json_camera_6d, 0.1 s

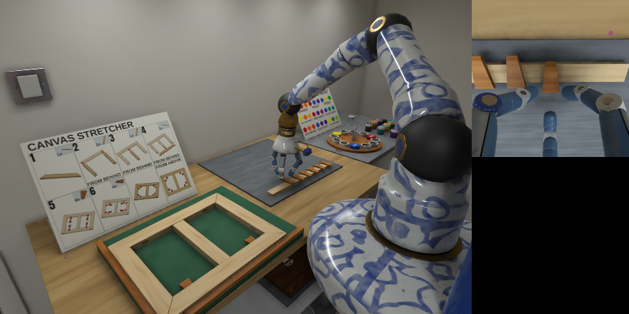R 170 59 1016, 0 90 43, -99 7 -16, 35, tips 0 -26 146, 22 12 146, -22 12 147. Base. Camera 1325, -2 -91 -42
{"arm": {"position": [0.170, 0.059, 1.016], "rotation": [0.172, 0.424, -0.889, -0.985, 0.071, -0.157], "gripper": 0.035, "thumb": [0.000, -0.026, 0.146], "index": [0.022, 0.012, 0.146], "middle": [-0.022, 0.012, 0.147]}, "base": [0.000, 0.000, 0.000]}

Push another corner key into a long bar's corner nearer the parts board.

{"arm": {"position": [0.170, 0.061, 1.017], "rotation": [0.181, 0.423, -0.888, -0.983, 0.075, -0.165], "gripper": 0.034, "thumb": [0.000, -0.026, 0.146], "index": [0.021, 0.012, 0.147], "middle": [-0.022, 0.013, 0.147]}, "base": [0.000, 0.000, 0.000]}
